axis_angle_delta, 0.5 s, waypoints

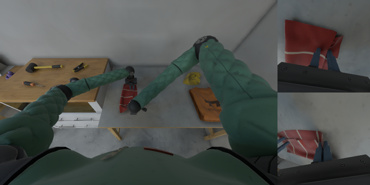R 511 55 835, 42 14 -90, -91 -1 -42, 3. L 744 68 816, -9 -6 -99, 0 -100 6, 21. Base. Head 0 53. Camera 139 2 1552, 60 0 -80, 0 -100 0

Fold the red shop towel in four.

right position: 0.0 0.0 0.0; rotation: -0.06 -1.00 0.06 0.1; gripper: 0.1
left position: 0.0 1.0 -0.1; rotation: -0.85 0.52 0.09 0.2; gripper: 0.5
base: 0.0 0.0 0.0
head: -0.1 0.0
